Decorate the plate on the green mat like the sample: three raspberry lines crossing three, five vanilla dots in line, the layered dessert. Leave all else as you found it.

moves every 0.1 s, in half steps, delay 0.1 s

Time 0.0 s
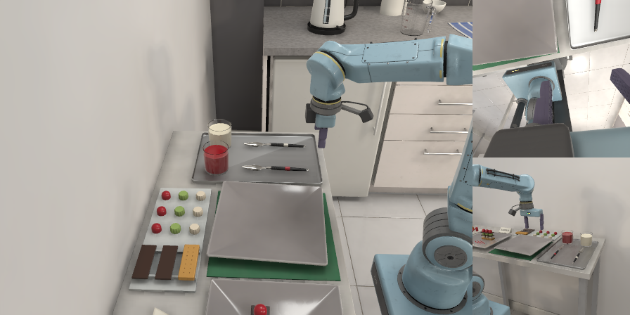C535 R550640460500600500507500600072e622580424

hold
R500496500
R500482500e500482500
R500466500e500464500
R500454500e500456500
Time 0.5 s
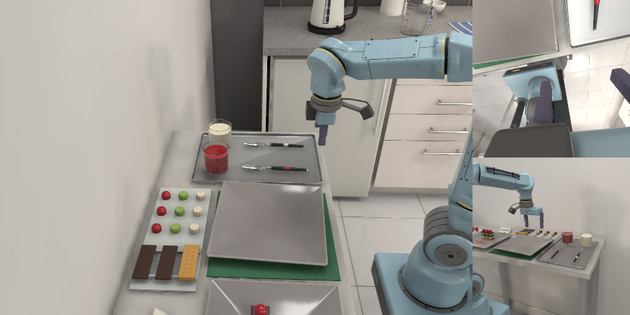C535 R550637460500600500507500600072e622579424

R500448500e500458500
R500450500e500458500
R500456500e500458500
R500462500e500460500
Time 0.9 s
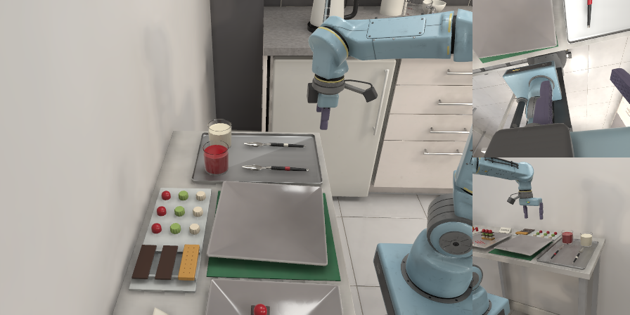C535 R550626460500600500507500600072e622569424

R500462500e500460500
R500466500e500460500
R500478500e498462501
R500492500
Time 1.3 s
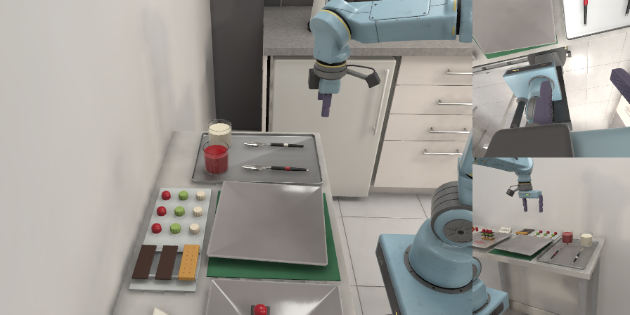C535 R550618460500600500507500600072e622560424

hold
hold
hold
hold
R494518507500500500460
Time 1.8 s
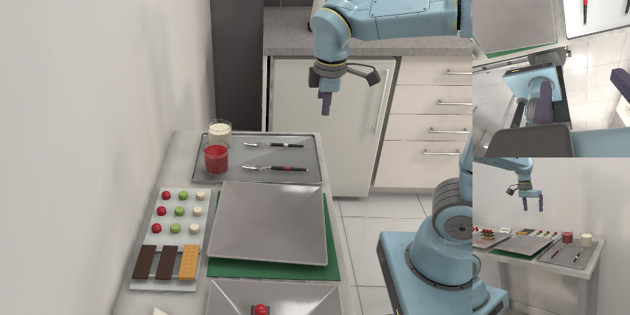C535 R550618460500600500507500600072e622558424

R488538517500500500460
R479560527500500500460
R474576536500502500461
R472584539
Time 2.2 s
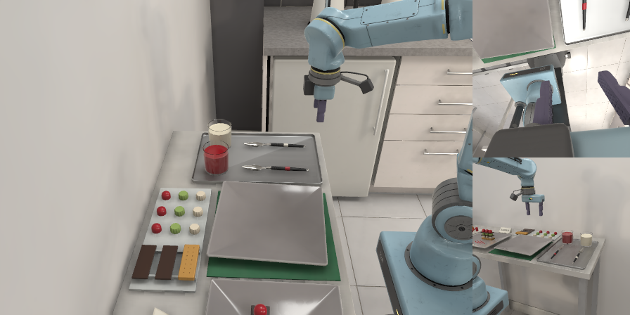C535 R546628464500600500507500600044e614558428

R472584539
R471584537
R470586540
R472586539
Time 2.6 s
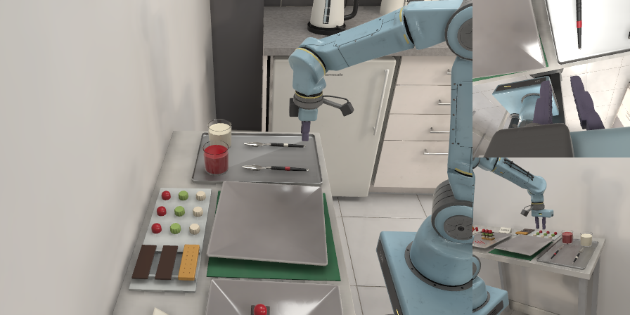C535 R540647473500600499507501600024e599561435

R473584538503502501500
R470582540
R469578543
R474556536
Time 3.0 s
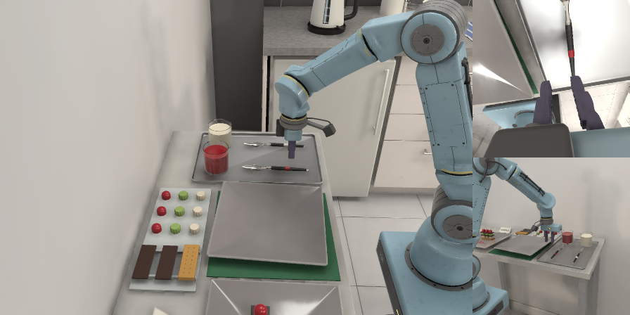C535 R533665482500600500508500600024e584568445

R482536523
R490518511
R497506503
hold
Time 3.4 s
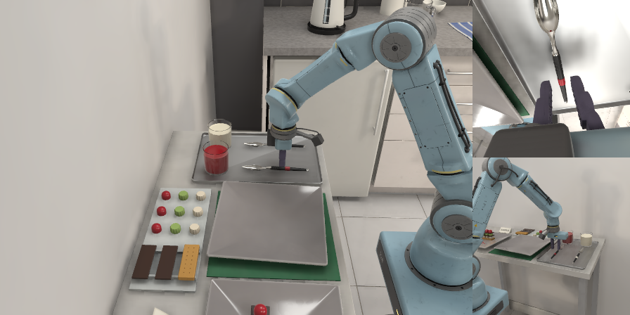C535 R530672486500600500508500600024e579570448

hold
hold
R499504503
R497508503
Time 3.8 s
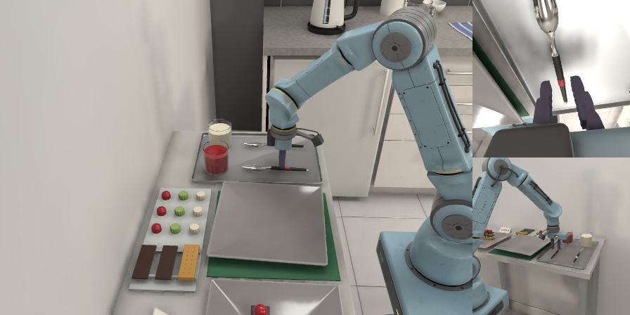C535 R530673487500600500508500600024e579571448

R497510503
R498510501
R498512501
R496512502
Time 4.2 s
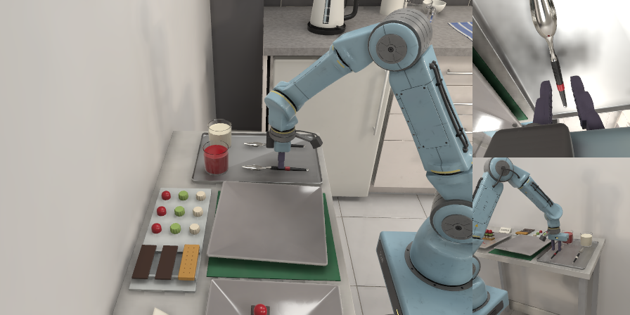C535 R529675487500600500508500600024e578572449

R497510503
R499510503
R500510500500498500500
R500512500
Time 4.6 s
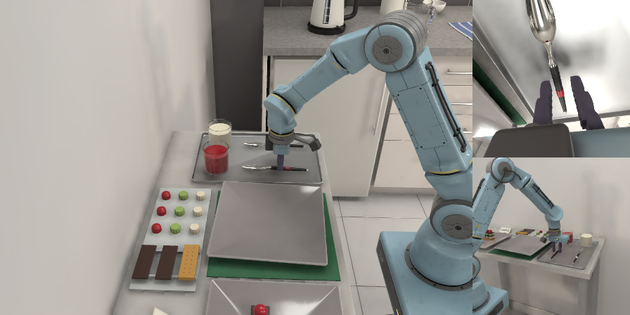C535 R529677487500600500508500600024e576573450

R500512500
R500510500
R500508500
R500506500
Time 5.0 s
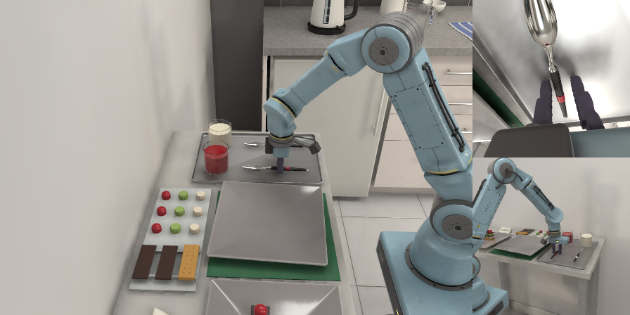C535 R529680488500600500508500600024e575573451

R500500500
hold
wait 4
R503500503500502500493
R505498506498502501476
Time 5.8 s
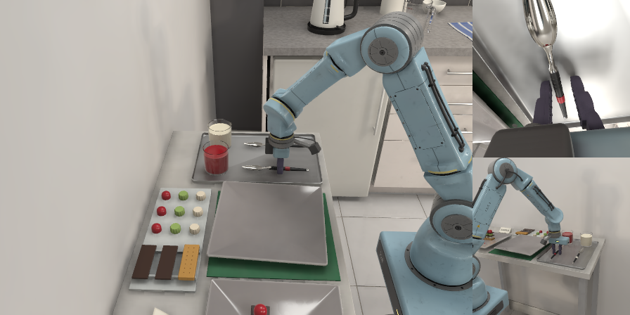C535 R529680488500600500508500600022e575573451

R503498507
hold
R500500500
hold
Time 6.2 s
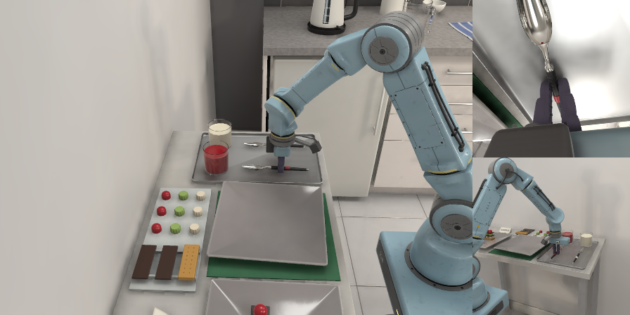C535 R529679489500600499508501600009e576573451

hold
R500480500
R499460503501498497500
R497448508503492488500
R493446514505484478500
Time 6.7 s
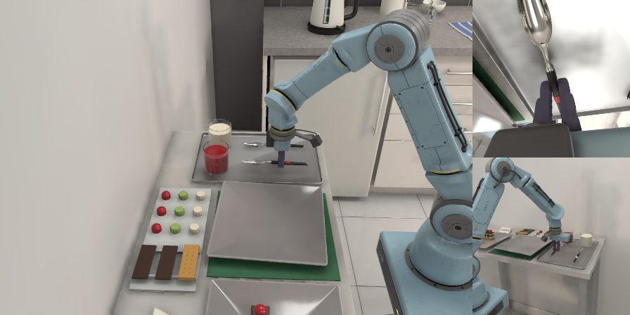C535 R529674489501600500507500600009e578572450

R489440518506480473500
R488440521505480472500
R485442520507482473500
R483444516507482473500
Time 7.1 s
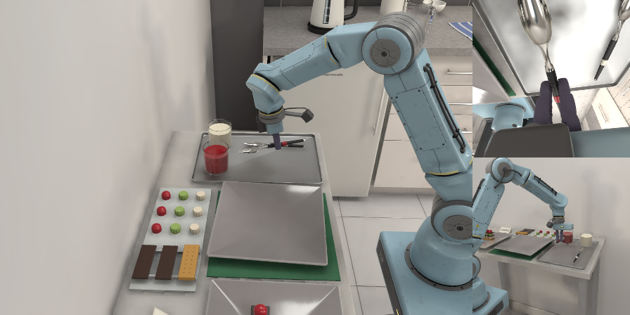C535 R527660493521598506492496600009e575573448

R479448516506480473500
R472454517506480473500
R465458516507480471500
R463462515507482473500
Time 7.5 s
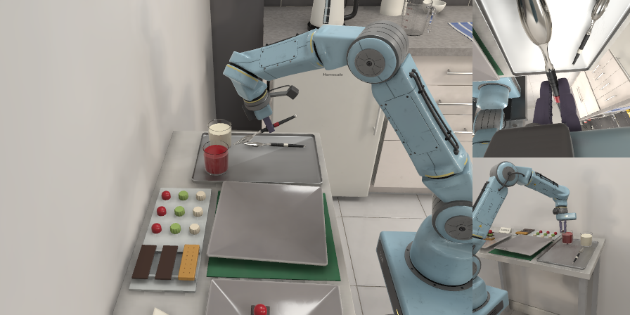C535 R522649497539591515476494597009e568577447

R458468514506482473500
R454472514506480473500
R447478513507480471500
R444480512507480471500
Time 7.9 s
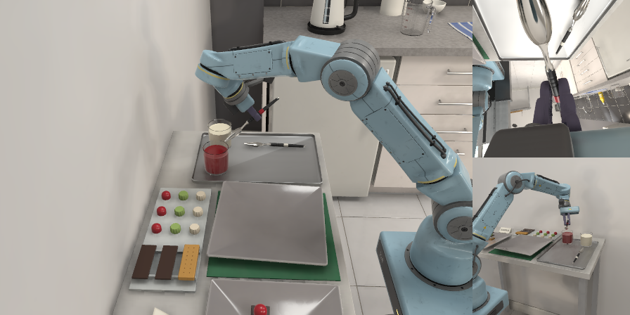C535 R510641500555579528460496592009e552589447

R446486511506482473500
R451488509505484478500
R469494503503490488500
hold
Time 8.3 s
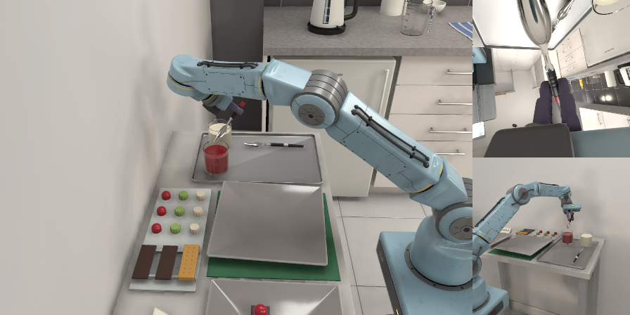C535 R500638502563569536450500587009e542601446

hold
hold
hold
hold
R497514499
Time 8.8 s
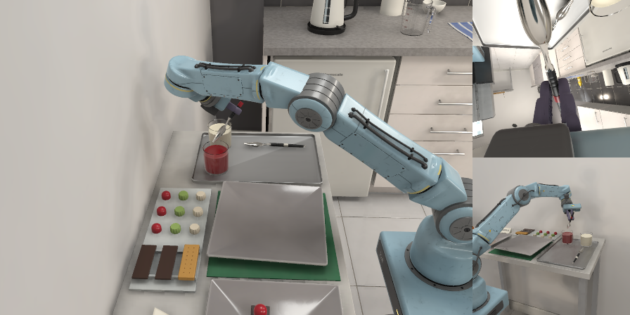C535 R500638502563569537450500586009e540603446

R494526496
R491532495
R491534495
R494534496
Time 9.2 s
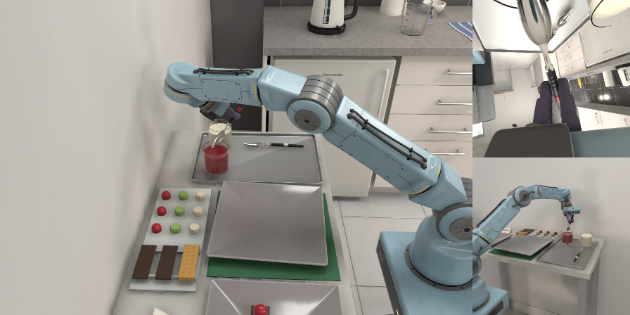C535 R499644501563569537450500586009e539605446

R495532498
R495530498
R497528497
hold
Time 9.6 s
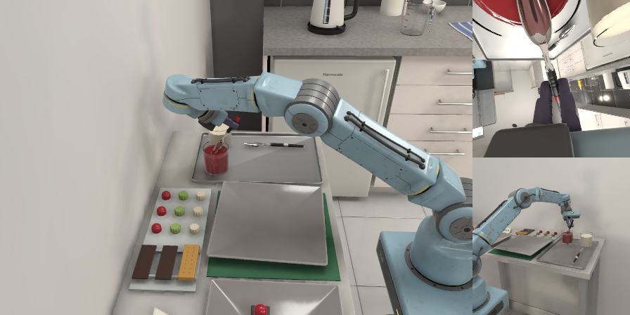C535 R498651501563569537450500586009e538607446

R500498500
R501492502
R501492502
R503494501
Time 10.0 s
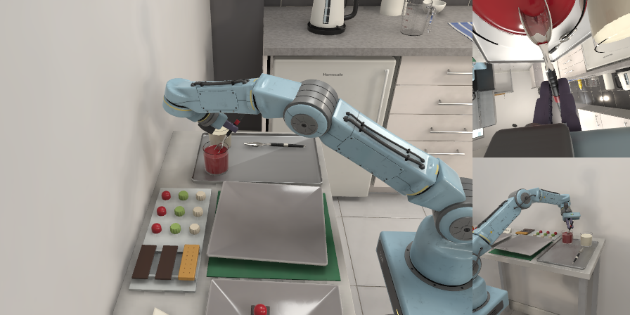C535 R498651501563569537450500586009e538607446

R503494501
R503494501
R501494502
R501494502
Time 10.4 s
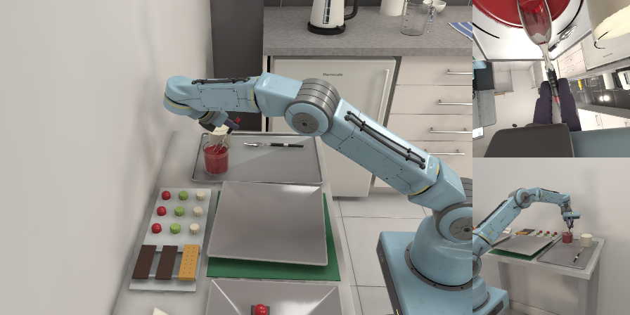C535 R498650501563569537450500586009e539606446

R501494502
R502492499
R502492499
R503494501
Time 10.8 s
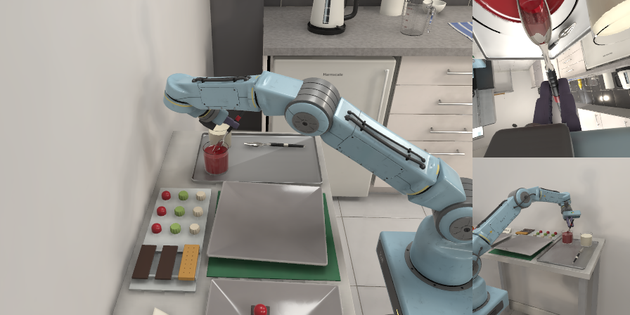C535 R498648501563569537450500586009e539606446

R501494502
R503492501
R502494499
R501494502
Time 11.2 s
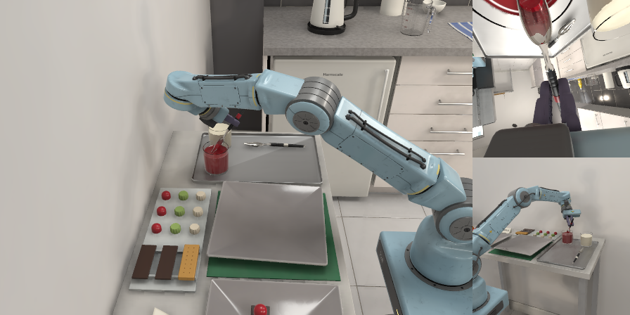C535 R499647501563569537450500586009e539605446

R501494502
R503494501
R503492501
R503494503499500503500
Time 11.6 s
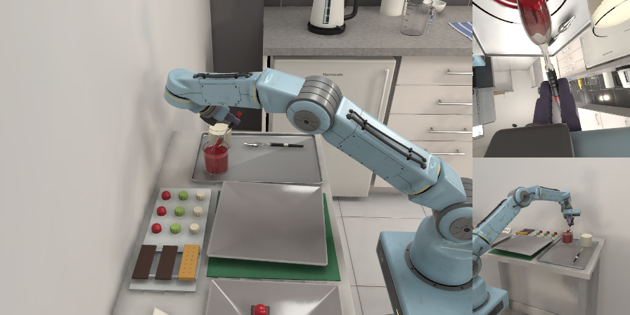C535 R499645501563569537450500586009e540604446

R506494504496500506500
R512494508491500513500
R518494511487500519500
R520494511487500524500
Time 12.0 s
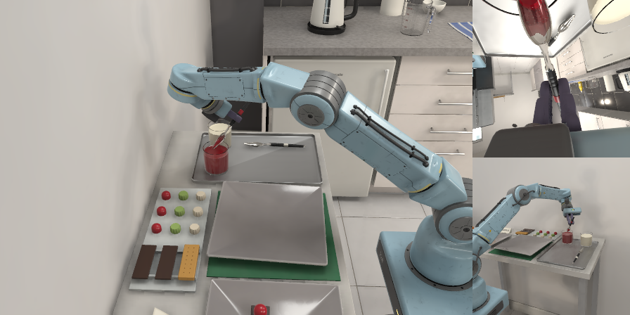C535 R501644502559573534450500586009e542601448

R514494507489500520500
R507496506492500512500
R503500501498500505500
hold
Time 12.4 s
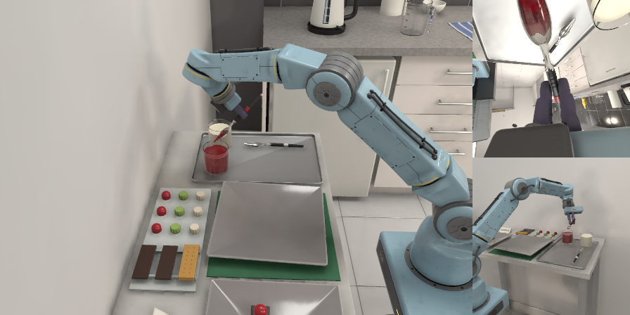C535 R504643504548583528449500586009e550593451

hold
R519498483500506500500
R539498460500514500500
R557498437500520500500
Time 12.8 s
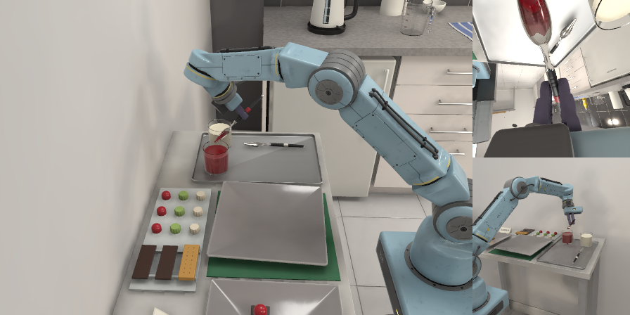C535 R507643501549583527452500588009e554588448

R565504425499522498500
R569508420500526500500
R569514419500528500500
R569520419500528500500
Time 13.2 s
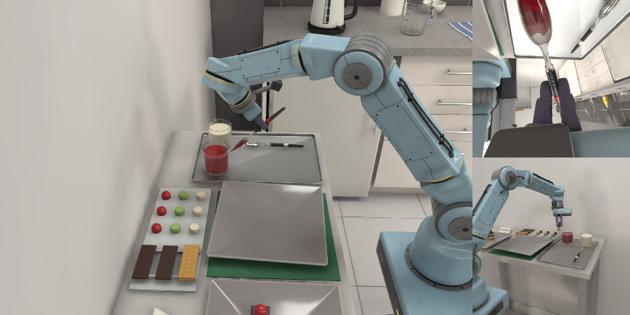C535 R521644485553583518469500595009e565577440

R564522418498526501500
R566522418498528501500
R564522418499528498500
R563522417499528498500
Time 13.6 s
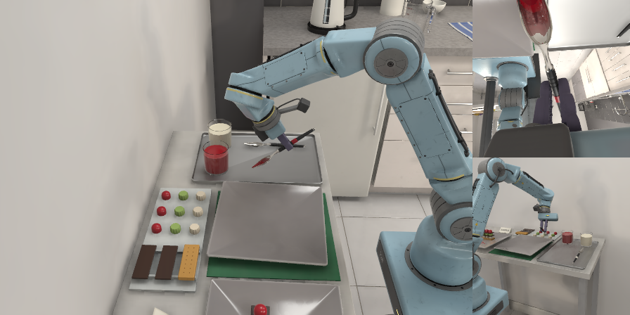C535 R534649470555583508486500599009e573571436

R561524417500528500500
R562530419500524500500
R560534424500518500500
R545532444500512500500
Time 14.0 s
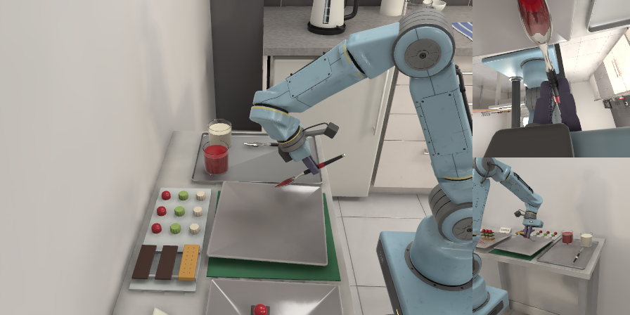C535 R548655451555583497506500600009e582566430

R534526463
R516514482500502500500
hold
hold
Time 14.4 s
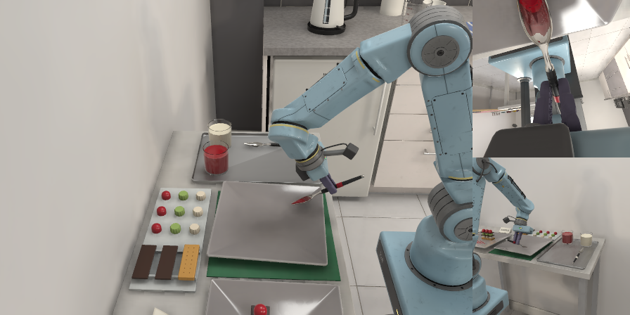C535 R556660442555583494512500599009e586564428

hold
R497502503498500495500
R495506504498500490500
R497508503
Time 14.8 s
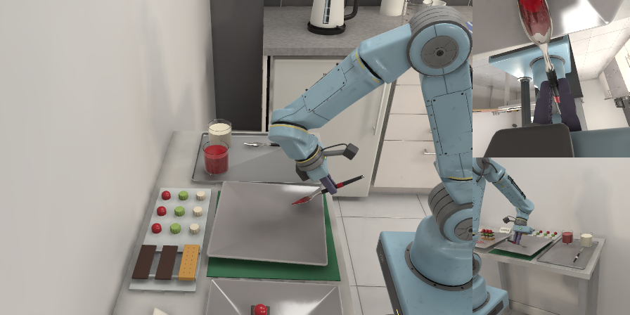C535 R556661443557582493512500599009e583566429

R500510500
R502510499
R501506497
R499502494
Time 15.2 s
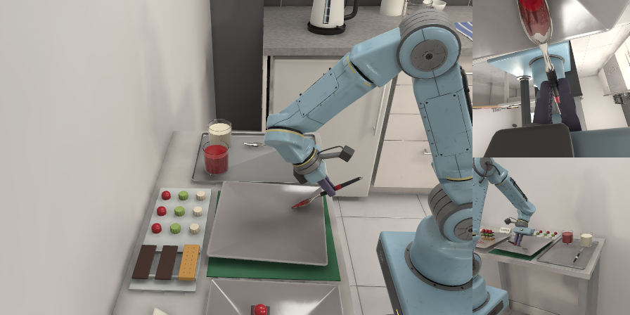C535 R556662443559581493512500599009e582566429

R496502491
R493502490
R492500488
R492500486
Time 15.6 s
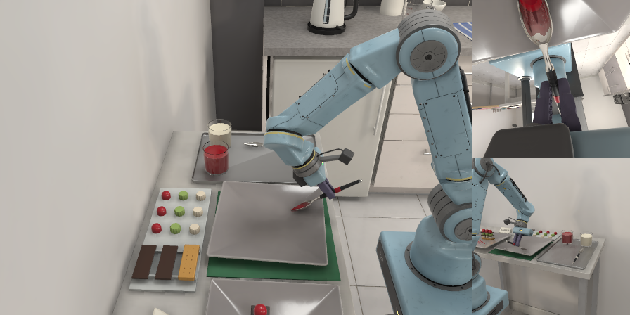C535 R555663441559581493512500599009e581566428

R492500486
R492500486
R492500488
R492500488
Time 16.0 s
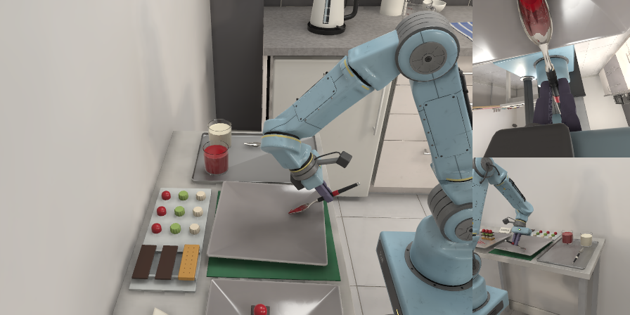C535 R553663438559581493512500599009e581567427

R492500486
R492500486
R492500486
R492500486
